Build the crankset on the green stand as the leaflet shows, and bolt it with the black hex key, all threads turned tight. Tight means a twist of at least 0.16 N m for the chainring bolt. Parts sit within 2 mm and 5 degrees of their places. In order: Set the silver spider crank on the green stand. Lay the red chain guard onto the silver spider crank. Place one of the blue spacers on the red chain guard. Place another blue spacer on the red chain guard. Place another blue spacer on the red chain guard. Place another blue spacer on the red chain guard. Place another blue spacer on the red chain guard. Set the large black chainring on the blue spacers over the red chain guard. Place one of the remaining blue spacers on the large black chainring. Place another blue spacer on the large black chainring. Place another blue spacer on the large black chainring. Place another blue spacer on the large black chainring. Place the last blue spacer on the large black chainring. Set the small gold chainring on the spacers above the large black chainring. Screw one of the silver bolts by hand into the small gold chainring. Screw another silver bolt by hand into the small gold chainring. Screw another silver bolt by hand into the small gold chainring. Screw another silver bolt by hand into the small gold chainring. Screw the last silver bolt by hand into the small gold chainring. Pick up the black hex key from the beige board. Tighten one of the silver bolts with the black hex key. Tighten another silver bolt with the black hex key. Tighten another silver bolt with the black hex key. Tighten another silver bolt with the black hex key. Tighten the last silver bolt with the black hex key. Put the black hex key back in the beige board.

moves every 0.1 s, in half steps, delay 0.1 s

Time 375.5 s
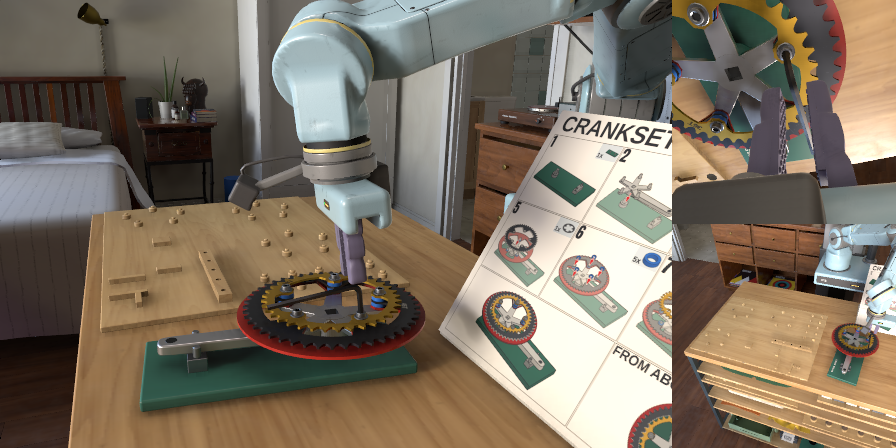C517 R500550380514599494525491404014e569475400

R485496498451506485500
R483500499448506485500
R481500500448506485500
R481500500446506484500
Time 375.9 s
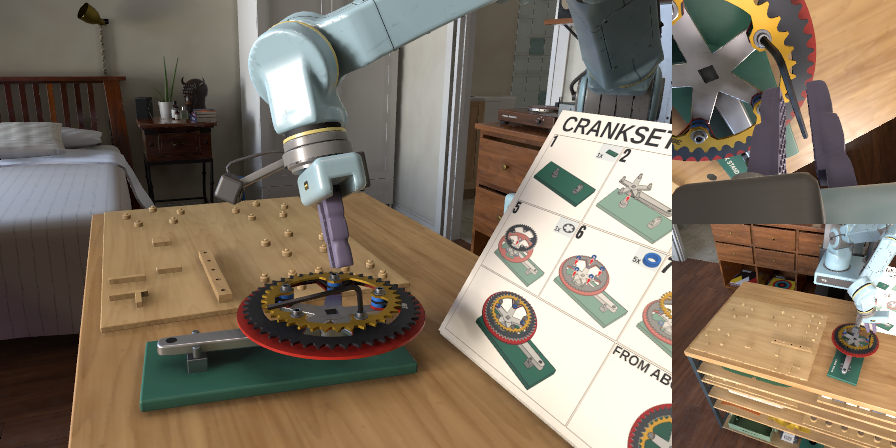C517 R496549379522589460519456412014e558470409

R482500502447508483500
R484498501451508485500
R484500501456506490500
R487506501463504490500
